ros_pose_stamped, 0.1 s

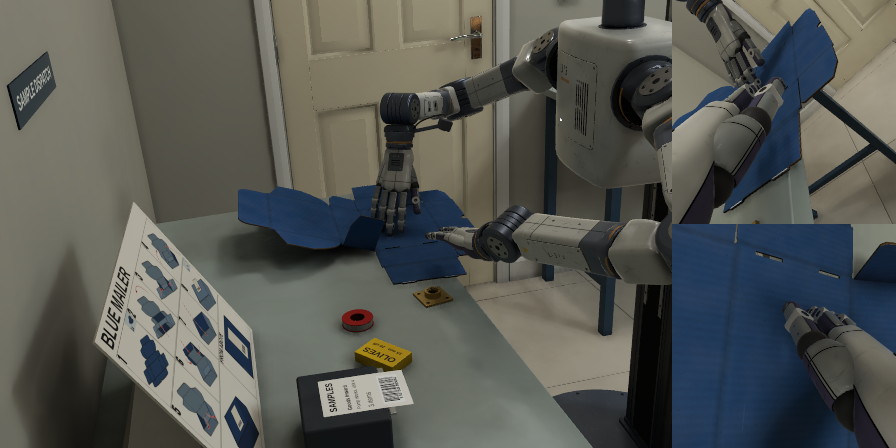R 412 -233 829, -17 -35 -92, 43 82 -39, 31, tips 55 104 74, 26 143 96, 4 156 97, -18 145 97, -40 122 85. L 375 95 810, 22 -31 -93, -9 94 -33, 30, tips 55 -104 74, 27 -143 97, 5 -154 102, -17 -142 101, -40 -123 86. Base. Camera 688 1268 1440, -7 -92 -39, -99 11 -9
right_pose: {position: {x: 0.4116, y: -0.2333, z: 0.8293}, orientation: {x: -0.234, y: -0.952, z: 0.193, w: 0.041}}
right_gripper: {position: 0.0309}
right_thumb: {thumb_x: 0.0554, thumb_y: 0.1037, thumb_z: 0.0744}
right_index: {index_x: 0.0264, index_y: 0.1434, index_z: 0.0964}
right_middle: {middle_x: 0.0043, middle_y: 0.1558, middle_z: 0.0971}
right_ring: {ring_x: -0.0176, ring_y: 0.1450, ring_z: 0.0974}
right_little: {little_x: -0.0397, little_y: 0.1223, little_z: 0.0849}
left_pose: {position: {x: 0.3746, y: 0.0952, z: 0.8102}, orientation: {x: -0.062, y: 0.980, z: -0.163, w: 0.100}}
left_gripper: {position: 0.0298}
left_thumb: {thumb_x: 0.0553, thumb_y: -0.1038, thumb_z: 0.0741}
left_index: {index_x: 0.0269, index_y: -0.1432, index_z: 0.0969}
left_middle: {middle_x: 0.0047, middle_y: -0.1539, middle_z: 0.1017}
left_ring: {ring_x: -0.0174, ring_y: -0.1420, ring_z: 0.1012}
left_little: {little_x: -0.0397, little_y: -0.1228, little_z: 0.0855}
base: {forward: 0.0000, left: 0.0000, turn_left: 0.000}

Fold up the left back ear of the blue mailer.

right_pose: {position: {x: 0.4096, y: -0.2352, z: 0.8249}, orientation: {x: -0.230, y: -0.949, z: 0.209, w: 0.048}}
right_gripper: {position: 0.0286}
right_thumb: {thumb_x: 0.0548, thumb_y: 0.1044, thumb_z: 0.0744}
right_index: {index_x: 0.0263, index_y: 0.1442, index_z: 0.0957}
right_middle: {middle_x: 0.0054, middle_y: 0.1500, middle_z: 0.1046}
right_ring: {ring_x: -0.0175, ring_y: 0.1449, ring_z: 0.0979}
right_little: {little_x: -0.0399, little_y: 0.1228, little_z: 0.0845}
left_pose: {position: {x: 0.3241, y: 0.1047, z: 0.7781}, orientation: {x: -0.057, y: 0.982, z: -0.173, w: 0.056}}
left_gripper: {position: 0.0297}
left_thumb: {thumb_x: 0.0553, thumb_y: -0.1037, thumb_z: 0.0742}
left_index: {index_x: 0.0272, index_y: -0.1430, index_z: 0.0967}
left_middle: {middle_x: 0.0046, middle_y: -0.1538, middle_z: 0.1018}
left_ring: {ring_x: -0.0179, ring_y: -0.1453, ring_z: 0.0966}
base: {forward: -0.0002, left: 0.0000, turn_left: 0.000}
